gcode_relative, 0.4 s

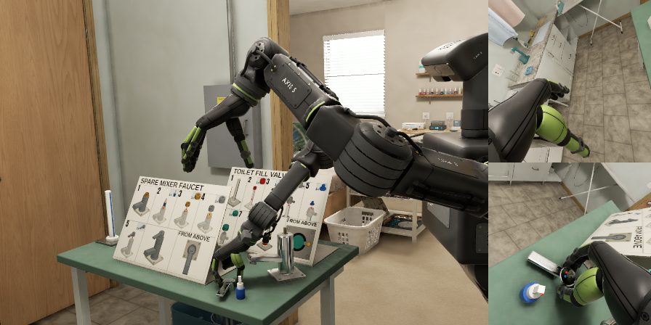R 617 -178 21, 0 0 -100, 98 -19 0, 31, tips 15 23 124, 24 69 126, 6 68 125, -10 43 56, -22 41 51. L 568 162 421, 0 0 -100, -100 0 0, 96, tips 15 12 123, 21 -106 124, 4 -106 125, -13 -107 122, -28 -104 102. Base. Camera 420 1055 572, 11 -98 -16, -99 -10 -5

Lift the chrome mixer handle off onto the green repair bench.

T1 G91 G1 X0.0 Y0.0 Z0.0 A0.0 B0.0 C0.0 S55.5
T1 M100 (thumb) -1.0 -21.4 1.2
T1 M100 (index) 1.0 20.1 1.1
T1 M100 (middle) 0.0 19.0 1.3
T1 M100 (ring) 0.1 -2.3 3.2
T1 M100 (little) -0.7 -0.2 1.2
